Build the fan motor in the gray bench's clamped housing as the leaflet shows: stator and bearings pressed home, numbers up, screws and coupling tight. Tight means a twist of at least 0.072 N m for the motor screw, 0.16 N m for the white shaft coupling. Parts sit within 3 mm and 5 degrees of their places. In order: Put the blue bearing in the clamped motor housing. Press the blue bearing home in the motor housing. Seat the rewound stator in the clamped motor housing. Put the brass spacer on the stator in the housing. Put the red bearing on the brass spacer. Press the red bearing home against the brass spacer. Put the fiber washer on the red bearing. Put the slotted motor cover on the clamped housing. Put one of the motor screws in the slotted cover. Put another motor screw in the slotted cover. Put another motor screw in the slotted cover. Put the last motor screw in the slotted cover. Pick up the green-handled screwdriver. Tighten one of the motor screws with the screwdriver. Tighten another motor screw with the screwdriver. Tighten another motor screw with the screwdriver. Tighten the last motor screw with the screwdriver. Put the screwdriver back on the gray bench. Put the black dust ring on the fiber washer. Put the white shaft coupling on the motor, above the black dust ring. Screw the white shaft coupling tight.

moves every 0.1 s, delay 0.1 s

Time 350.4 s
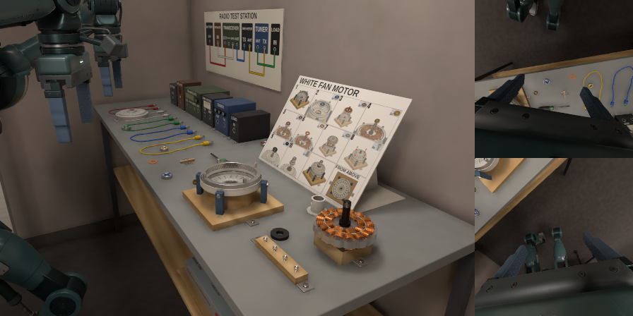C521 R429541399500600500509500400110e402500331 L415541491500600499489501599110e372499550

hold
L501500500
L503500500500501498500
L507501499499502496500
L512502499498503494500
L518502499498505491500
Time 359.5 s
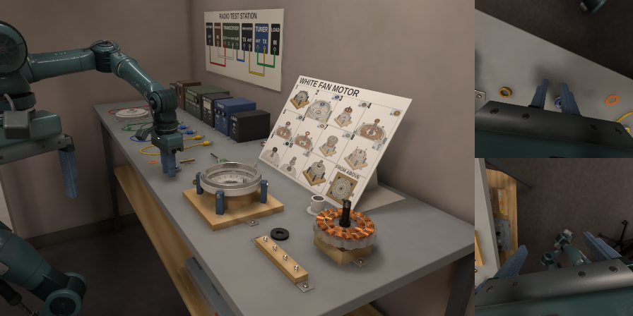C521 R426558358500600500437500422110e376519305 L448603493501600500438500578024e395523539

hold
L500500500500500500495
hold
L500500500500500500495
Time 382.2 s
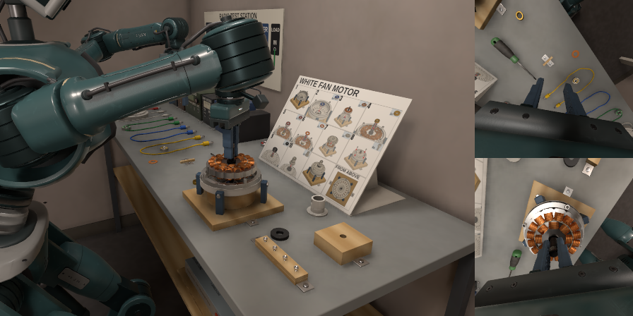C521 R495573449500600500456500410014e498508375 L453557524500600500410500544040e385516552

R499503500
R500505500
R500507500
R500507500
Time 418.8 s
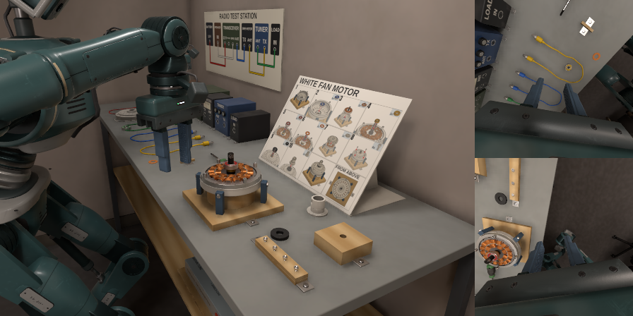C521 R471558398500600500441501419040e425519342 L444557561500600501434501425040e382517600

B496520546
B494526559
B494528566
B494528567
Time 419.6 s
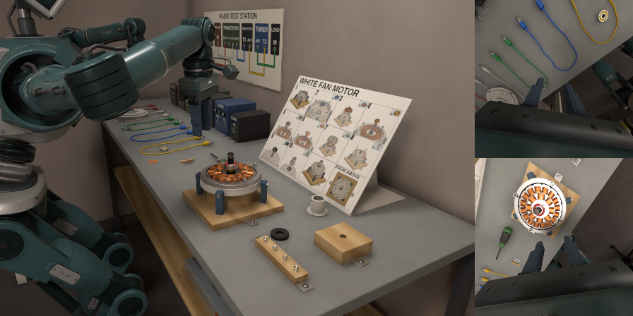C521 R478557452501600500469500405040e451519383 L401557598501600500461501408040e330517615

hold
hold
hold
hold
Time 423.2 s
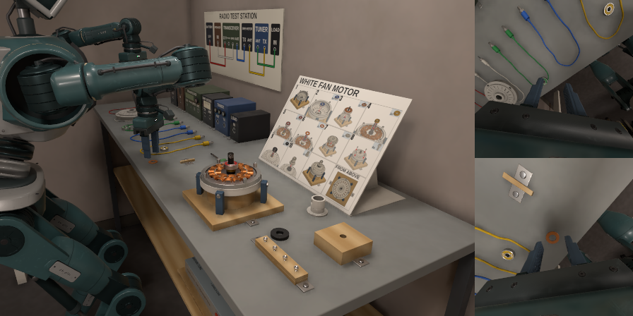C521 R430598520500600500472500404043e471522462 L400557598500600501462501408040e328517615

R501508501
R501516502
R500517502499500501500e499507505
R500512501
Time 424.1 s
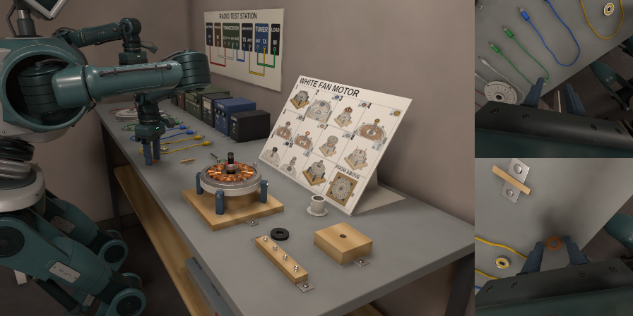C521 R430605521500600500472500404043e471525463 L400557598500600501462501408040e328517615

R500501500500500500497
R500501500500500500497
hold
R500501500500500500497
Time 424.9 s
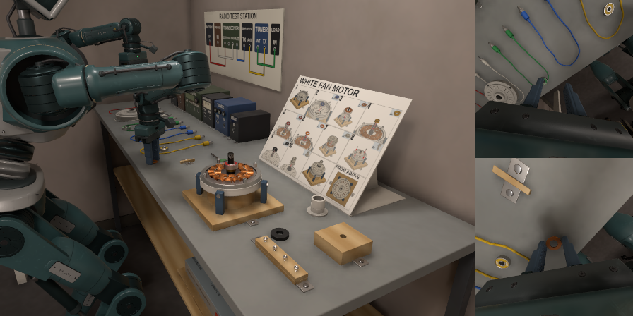C521 R430605521500600500472500404032e471525463 L400557598500600501462501408040e328517615

hold
R500501500500500500497
hold
R500501500500500501497
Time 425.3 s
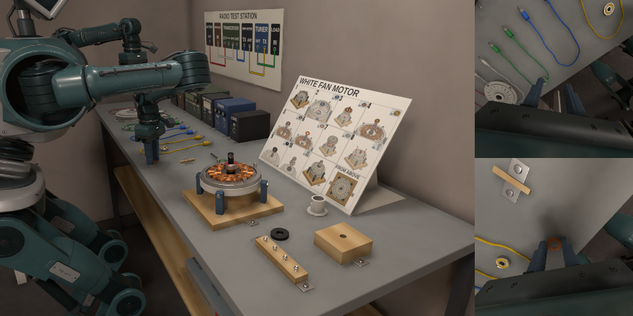C521 R430605521500600500472500404028e471525463 L400557598500600501462501408040e328517615

hold
R500501500500500500500
hold
hold
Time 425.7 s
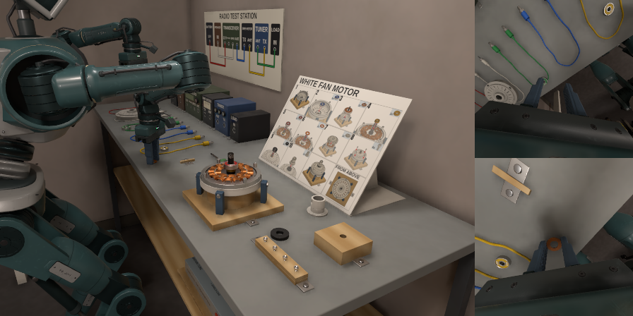C521 R430605521500600500471500404028e471525463 L400557598500600501462501408040e328517615

R500497500
R501492499
R505482495
R511474489
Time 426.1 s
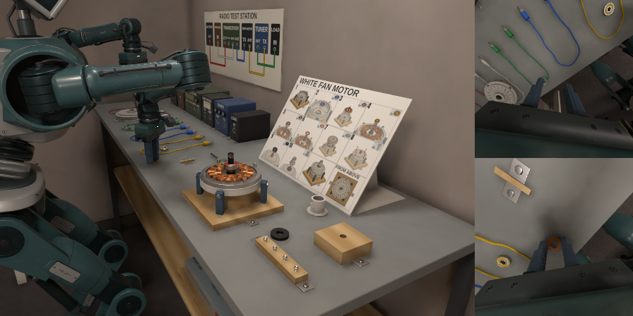C521 R430602520500600499472499404028e471523461 L400557598500600501462501408040e328517615

R520471480
R527473473
R532478468
R533481466
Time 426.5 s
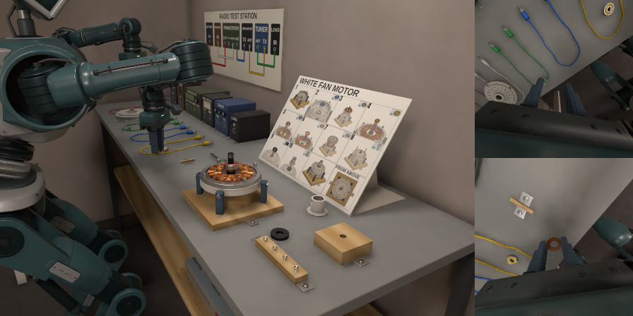C521 R440590511500600500472500404028e474517444 L400557598500600501462501408040e328517615

R534483466e497490450
R534484465
R535484465
R534485465
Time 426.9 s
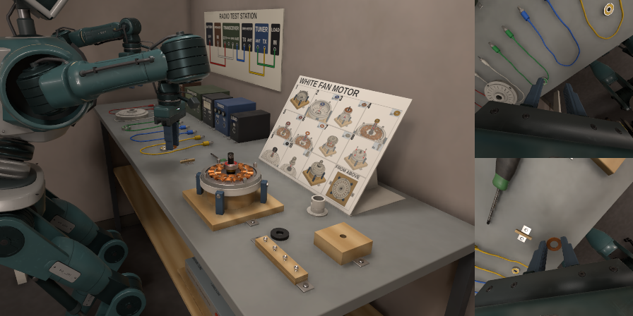C521 R454583496499600500472500404028e471514422 L400557598500600501462501408040e328517615

R534484466500500499500
R534484466
R534484466
R535484466e485502471
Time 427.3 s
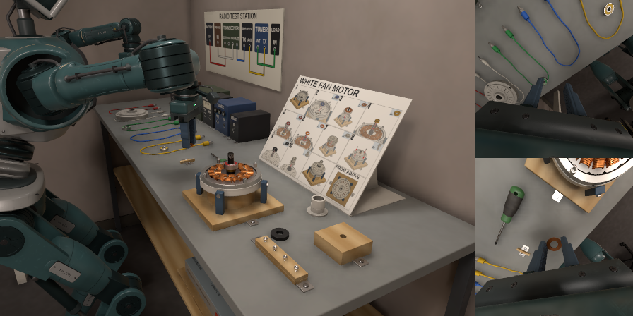C521 R469576481499600501472500404028e465516404 L400557598500600501462501408040e328517615

R535484465499500499500e485501474
R534485465e486501478
R534486465
R535488465
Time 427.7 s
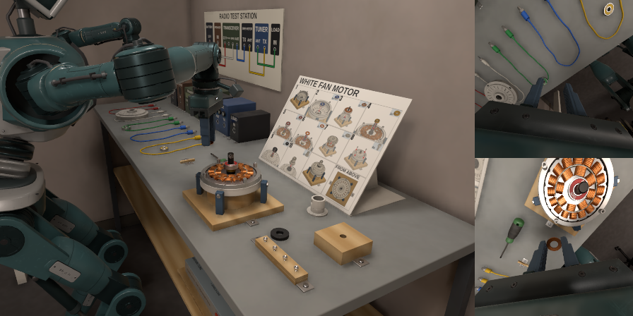C521 R483569466500600500472500404028e459517393 L400557598500600501462501408040e328517615

R534493466
R533497468
R526499474
R518500481
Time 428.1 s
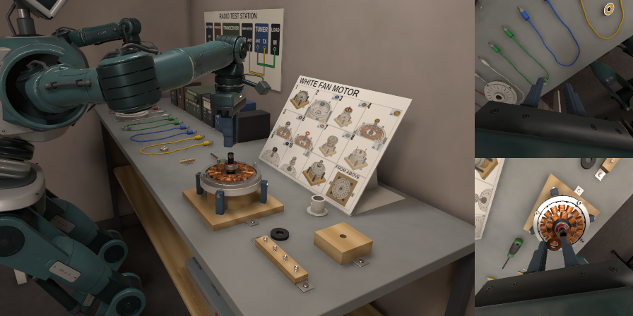C521 R497567451499600500472500404028e456519389 L400557598500600501462501408040e328517615

R509500490
hold
hold
R500500501
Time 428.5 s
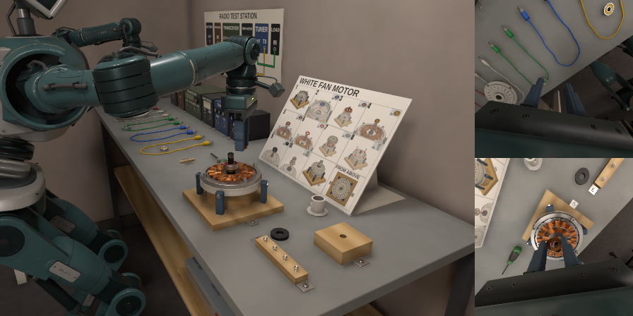C521 R501567447500600500472500404028e456520388 L400557598500600501462501408040e328517615

hold
hold
R493501501
R487503503
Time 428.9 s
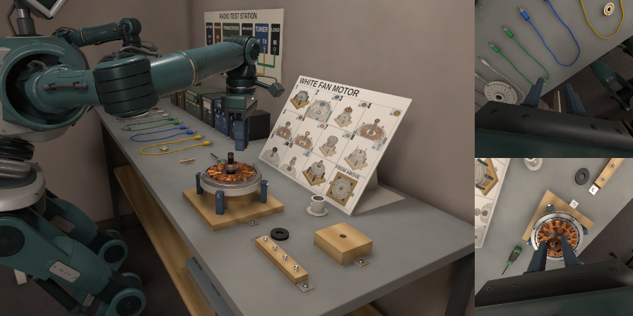C521 R500567448500600500472500404028e455520388 L400557598500600501462501408040e328517615

R486505503
R488506502
R493506501
R498506500
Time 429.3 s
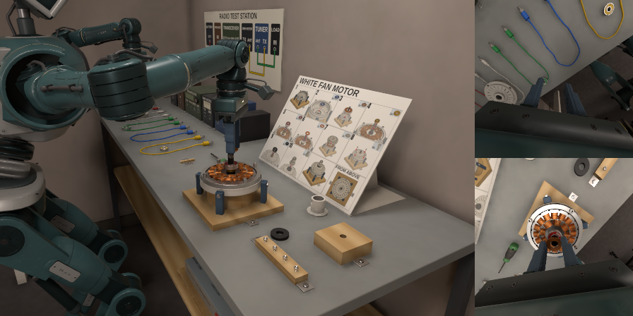C521 R495569449500600500472500404028e454521386 L400557598500600501462501408040e328517615

R500506500
R500506500
R500508500
R500511500
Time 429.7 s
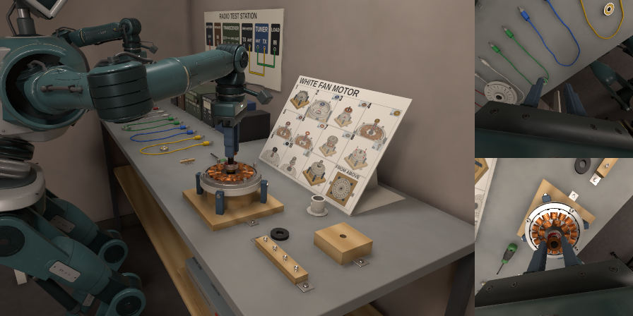C521 R495572449500600500472500404028e454522386 L399557598500600501462501408040e328517615

R500512500
R500510500
R500508500
R500505500
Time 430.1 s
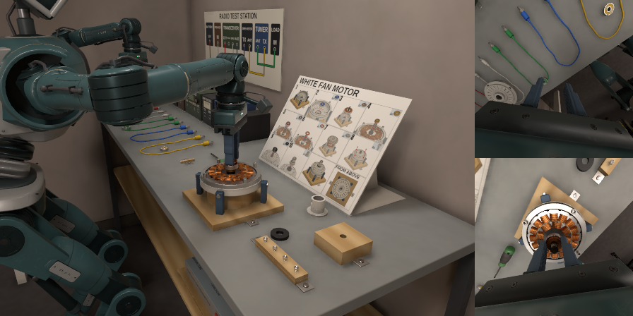C521 R495576449500600500472500404028e454523386 L400557598500600501462501408040e328517615

R500502501
hold
R500501500
hold
R500501500500500500512
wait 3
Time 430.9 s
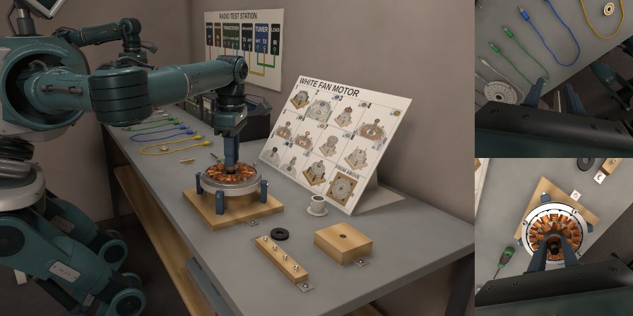C521 R495577449500600500472500404028e454523386 L400557598500600501462501408040e328517615

hold
hold
R500499500 L500499501
R500495500 L497497507
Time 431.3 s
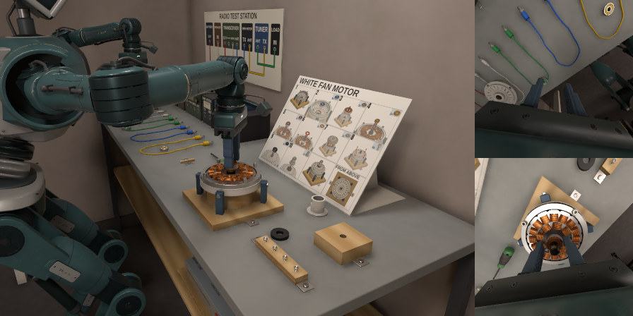C521 R495577449500600500472500404040e454523386 L400557598500600501462501408040e328517615

R500490500e500495501 L494496515500500500514
R500487500e499493500 L489505528
R499484500 L485516538
R496480501 L483523543499500500500
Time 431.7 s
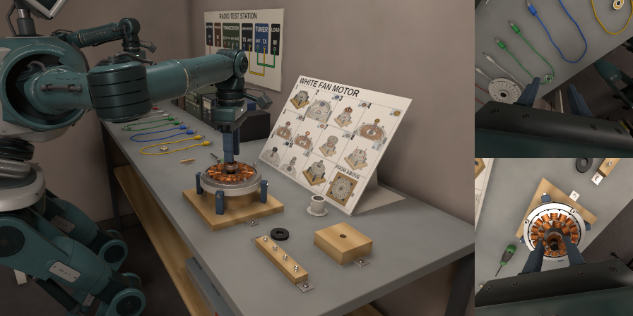C521 R495572449500600500472500404040e454521386 L395559609500600501462501408054e322521614

R491476503 L483524544
R481475505500501500500 L483524544
R472476506 L483524544500499500500
R469478507499501500500 L483524545
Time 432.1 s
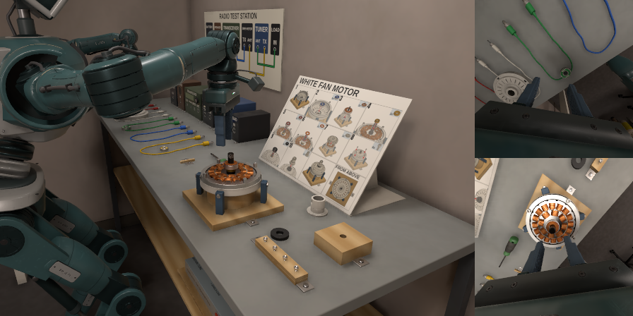C521 R487561451500600500471500404040e453519385 L387570628500600500462500407054e315527612

R471482507 L483524545
R480493505 L483524545
R488502503 L484523545
L485523543
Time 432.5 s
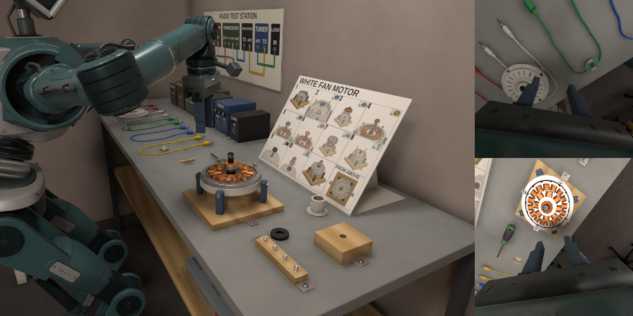C521 R478558453500600499471499404040e452518385 L378581650500600500463500407054e314529612

L486523540500500500500
L489521529
L494518516
L499511506
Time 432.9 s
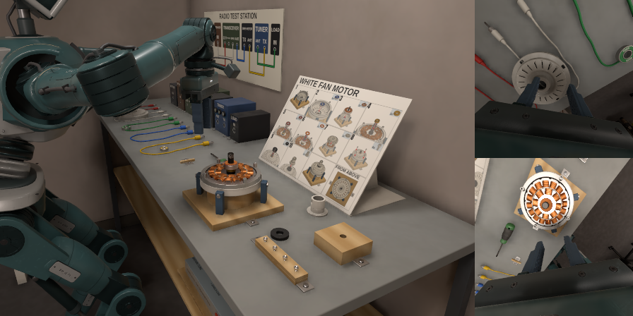C521 R478558453500600499471499404040e452518385 L374589661499600499463499407054e317529613

hold
hold
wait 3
L501500500
hold
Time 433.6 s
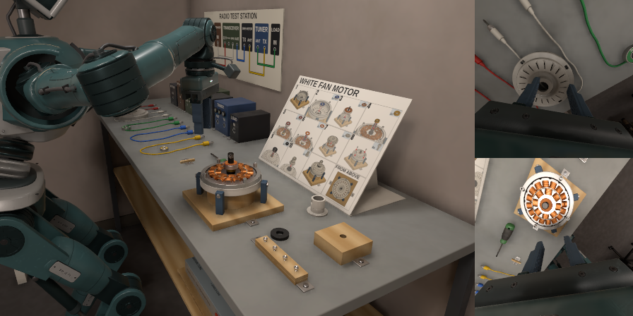C521 R478558453500600499471499404040e452518385 L374590661499600500463500407054e317529613

hold
hold
L496501507500499499500
L493501514
L492501517
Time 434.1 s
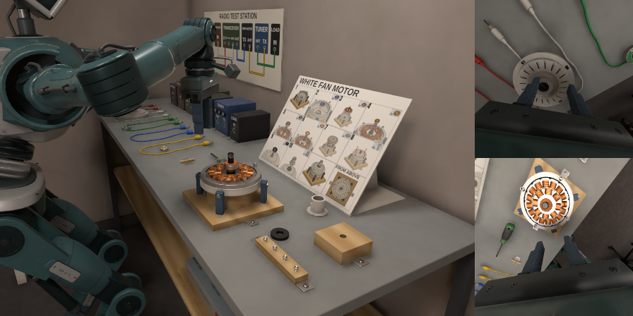C521 R478558453500600499471499404040e452518385 L373590663500600500464500407054e318529613

L493501515
L496500509
hold
hold
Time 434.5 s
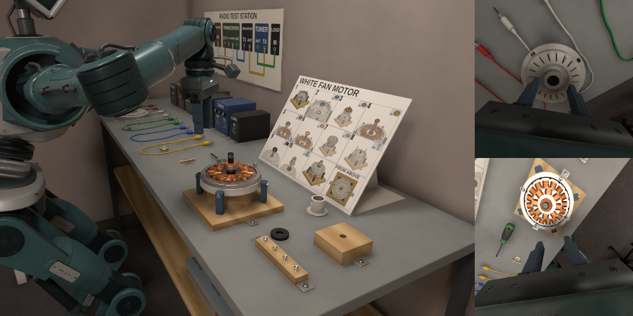C521 R478558453500600499471499404040e452518385 L370591668500600500464500407054e319529614

hold
L499510500
L499518500
L499518500
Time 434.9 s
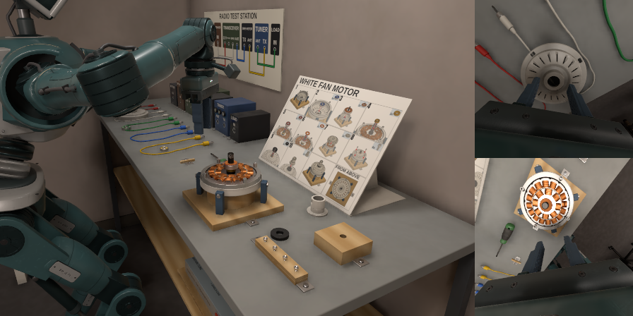C521 R478558453500600499471499404040e452518385 L370594668500600500464500407054e320529614

L500513500
L500507500
hold
hold
